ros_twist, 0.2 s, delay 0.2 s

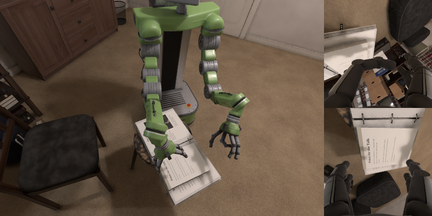R 700 -263 613, 15 26 -95, -16 96 24, 126, tips 18 -74 147, 18 74 147, -18 74 147, -18 -74 147. L 722 5 613, 58 -46 -67, 81 27 52, 32, tips 18 69 147, 18 21 107, -18 -58 147, -18 58 147. Camera 984 -425 1406, -59 21 -78, 29 95 4

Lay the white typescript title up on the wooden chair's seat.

right_twist: {linear: {x: 0.000, y: 0.002, z: -0.067}, angular: {x: 0.00, y: 0.00, z: 0.00}}
right_gripper: {position: 0.126}
right_thumb: {thumb_x: 0.000, thumb_y: 0.000, thumb_z: 0.000}
right_index: {index_x: 0.000, index_y: 0.000, index_z: 0.000}
right_middle: {middle_x: 0.000, middle_y: 0.000, middle_z: 0.000}
right_ring: {ring_x: 0.000, ring_y: 0.000, ring_z: 0.000}
left_twist: {linear: {x: -0.002, y: 0.000, z: -0.068}, angular: {x: 0.00, y: 0.00, z: 0.00}}
left_gripper: {position: 0.032}
left_thumb: {thumb_x: 0.000, thumb_y: 0.000, thumb_z: 0.000}
left_index: {index_x: 0.000, index_y: 0.000, index_z: 0.000}
left_middle: {middle_x: 0.000, middle_y: 0.000, middle_z: 0.000}
left_ring: {ring_x: 0.000, ring_y: 0.000, ring_z: 0.000}
